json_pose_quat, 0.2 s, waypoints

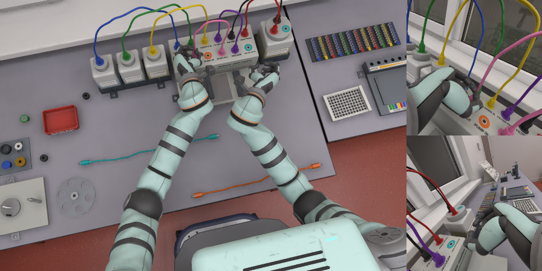R 596 -185 871, 90 1 -44, 0 -100 -3, 5, tips 15 27 90, 15 52 92, 6 36 62. L 684 -19 860, 66 -61 -44, -67 -75 3, 0, tips 15 -32 90, 16 -46 92, 6 -38 53. Base. Camera 188 71 1801, 25 -6 -97, -22 -98 0
{"right": {"position": [0.596, -0.185, 0.871], "rotation": [0.014, -0.849, 0.009, -0.528], "gripper": 0.005, "thumb": [0.015, 0.027, 0.090], "index": [0.015, 0.052, 0.092], "middle": [0.006, 0.036, 0.062]}, "left": {"position": [0.684, -0.019, 0.860], "rotation": [0.202, 0.795, -0.294, 0.490], "gripper": 0.000, "thumb": [0.015, -0.032, 0.090], "index": [0.016, -0.046, 0.092], "middle": [0.006, -0.038, 0.053]}, "base": [0.000, 0.000, 0.000]}

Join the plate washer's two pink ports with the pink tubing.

{"right": {"position": [0.596, -0.185, 0.872], "rotation": [0.011, -0.849, 0.008, -0.529], "middle": [0.005, 0.037, 0.062]}, "left": {"position": [0.685, -0.017, 0.857], "thumb": [0.015, -0.037, 0.088], "index": [0.017, -0.042, 0.090]}}
